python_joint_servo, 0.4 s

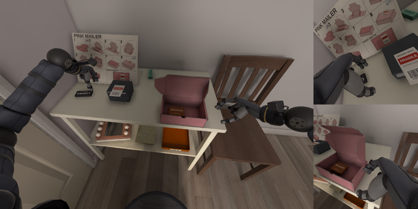R joints 14 74 -18 121 84 -38 36, 483 -235 864, 4 63 -78, 99 10 13, 55, tips 15 12 124, 24 82 125, 6 82 125, -10 40 66, -22 39 60. L joints 51 55 -33 92 49 -80 30, 618 402 870, 1 -1 -100, -98 -19 -1, 63, tips 15 -7 125, 24 -85 126, 6 -86 125, -10 -40 66, -22 -39 60. Torso joints 561. Base. Head 6 47. Camera 129 8 1272, 68 7 -73, 10 -99 0
right.servo_j([0.237, 1.299, -0.317, 2.120, 1.471, -0.661, 0.624])
right.gripper.move(0.055)
right.move_thumb(0.015, 0.012, 0.124)
right.move_index(0.024, 0.082, 0.125)
right.move_middle(0.006, 0.082, 0.125)
right.move_ring(-0.010, 0.040, 0.066)
right.move_little(-0.022, 0.039, 0.060)
left.servo_j([0.890, 0.955, -0.568, 1.606, 0.852, -1.402, 0.527])
left.gripper.move(0.063)
left.move_thumb(0.015, -0.007, 0.125)
left.move_index(0.024, -0.085, 0.126)
left.move_middle(0.006, -0.086, 0.125)
left.move_ring(-0.010, -0.040, 0.066)
left.move_little(-0.022, -0.039, 0.060)
torso.move(0.561)
base.move(0.000, 0.000, 0.000)
head.move(0.103, 0.820)

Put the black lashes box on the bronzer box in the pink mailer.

right.servo_j([0.238, 1.298, -0.318, 2.120, 1.470, -0.662, 0.624])
right.move_middle(0.006, 0.083, 0.125)
right.move_ring(-0.010, 0.040, 0.065)
left.servo_j([0.915, 0.941, -0.555, 1.285, 0.835, -1.281, 0.380])
left.gripper.move(0.064)
left.move_index(0.024, -0.086, 0.126)
left.move_middle(0.006, -0.085, 0.125)
left.move_ring(-0.010, -0.040, 0.065)
left.move_little(-0.021, -0.039, 0.060)
head.move(0.102, 0.820)
